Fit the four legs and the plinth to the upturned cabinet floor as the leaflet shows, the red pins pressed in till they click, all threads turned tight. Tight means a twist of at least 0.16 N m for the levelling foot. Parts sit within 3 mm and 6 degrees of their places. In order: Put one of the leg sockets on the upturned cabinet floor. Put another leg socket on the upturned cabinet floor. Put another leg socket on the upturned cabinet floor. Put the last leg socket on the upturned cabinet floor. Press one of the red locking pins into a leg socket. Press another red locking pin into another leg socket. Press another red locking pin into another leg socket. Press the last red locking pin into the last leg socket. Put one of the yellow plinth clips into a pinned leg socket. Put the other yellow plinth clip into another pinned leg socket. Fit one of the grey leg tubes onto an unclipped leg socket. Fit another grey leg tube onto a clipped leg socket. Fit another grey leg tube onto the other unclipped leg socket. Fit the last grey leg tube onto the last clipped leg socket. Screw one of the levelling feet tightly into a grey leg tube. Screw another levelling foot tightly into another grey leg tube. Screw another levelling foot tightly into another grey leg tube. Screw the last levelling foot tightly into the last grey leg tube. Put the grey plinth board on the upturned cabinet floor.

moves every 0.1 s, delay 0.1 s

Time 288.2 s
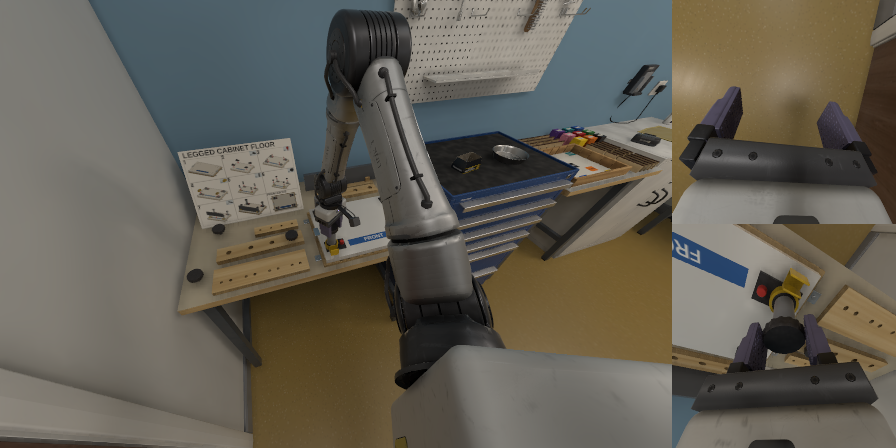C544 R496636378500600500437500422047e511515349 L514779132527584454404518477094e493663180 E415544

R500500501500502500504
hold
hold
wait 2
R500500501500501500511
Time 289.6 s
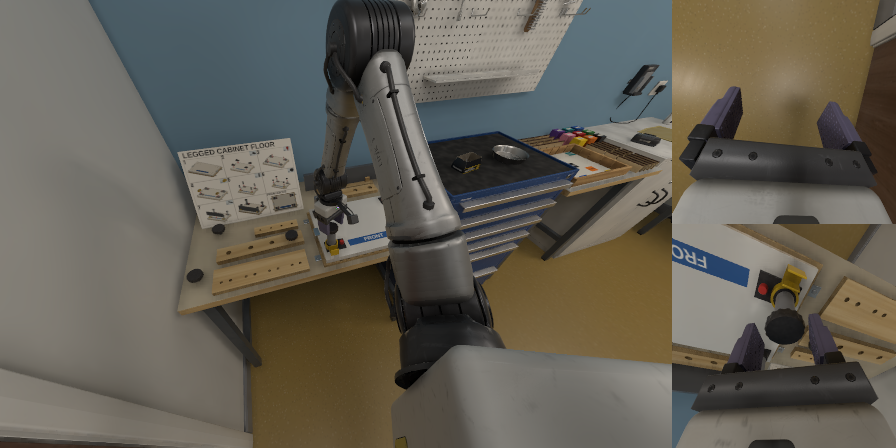C544 R496631378500600500434500425057e511513346 L514779132527584454404518477094e493663180 E415544

R505489514500516500500
R509496522500526500500
R512500529500534500500e487510504
R512502530500535500500e480513504
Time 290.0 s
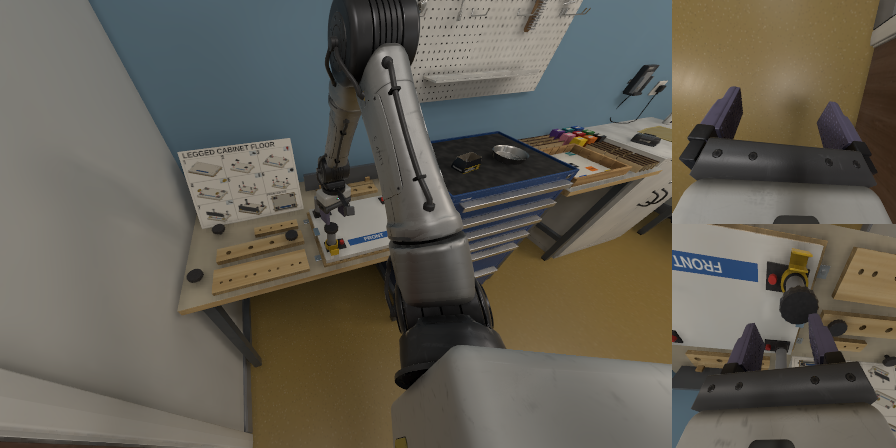C544 R499627385500600500415500447057e511511344 L514779132527584454404518477094e493663180 E415544

R510504525500530500500e479514505
R507512517500521500500e484516508
R504524509500510500500e487521512
R501529502500503500500e489521513
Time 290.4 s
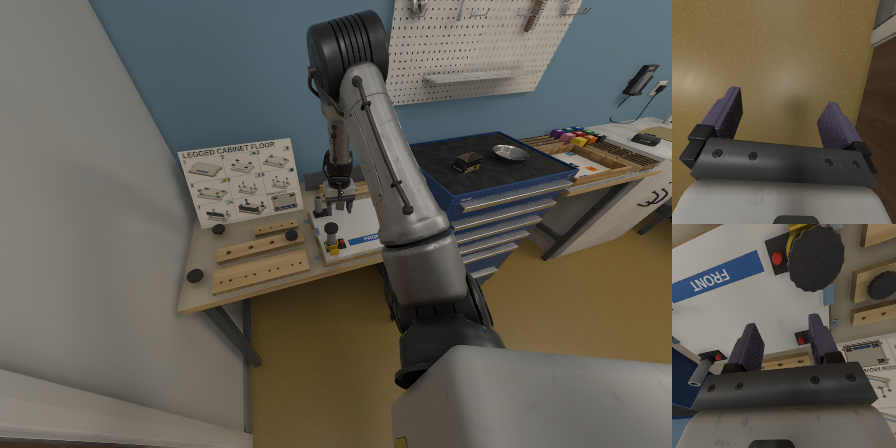C544 R503633395500600499401500483057e502519348 L514779132527584454404519477094e493663180 E415544

R500523500501501500500
R500515500
hold
hold
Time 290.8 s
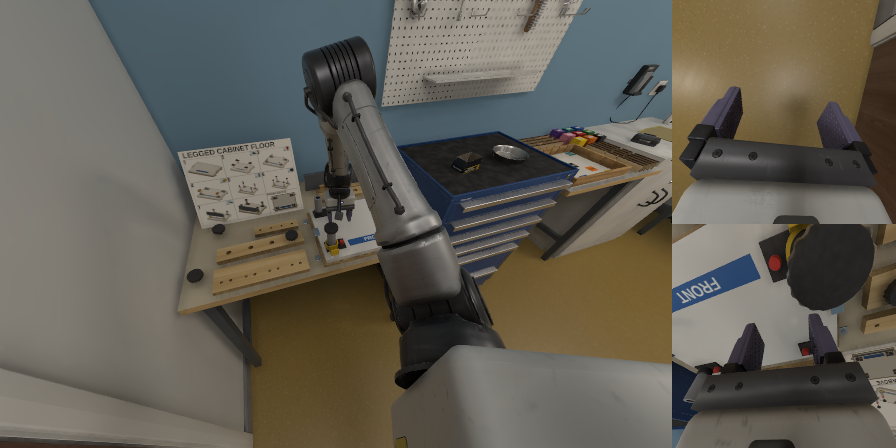C544 R503640395500600500401500484057e501524352 L514780132527584454404518477094e493663180 E415544

hold
R500500500
L499500500 B501499502
B503493511
R499500500 B506485523
